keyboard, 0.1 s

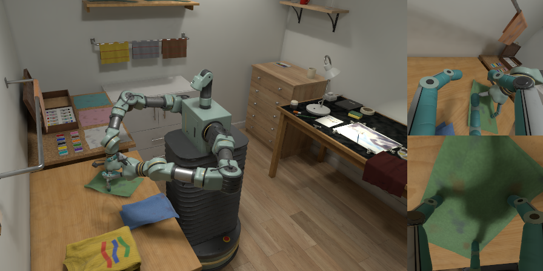R -415 1007 1227, 0 100 1, 21 -1 98, 130, tips 0 -73 146, 64 36 147, -63 37 147. L -360 773 1014, -91 27 32, -5 -84 55, 55, tips 0 35 147, 31 -18 147, -30 -17 147. Base. Camera 1822, 2 50 86, 100 -4 0

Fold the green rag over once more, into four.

R> d5 s1 q4 x2
